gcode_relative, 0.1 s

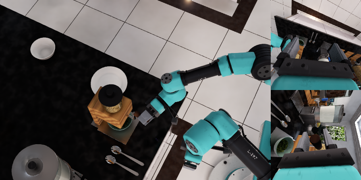R 722 68 286, 49 83 -25, 5 25 97, 43. L 494 195 490, 0 0 -100, 0 100 0, 94. Camera 554 505 1648, 16 -38 -91, -95 -32 -4

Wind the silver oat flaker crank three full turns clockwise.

T1 G91 G1 X0.2 Y1.2 Z-0.7
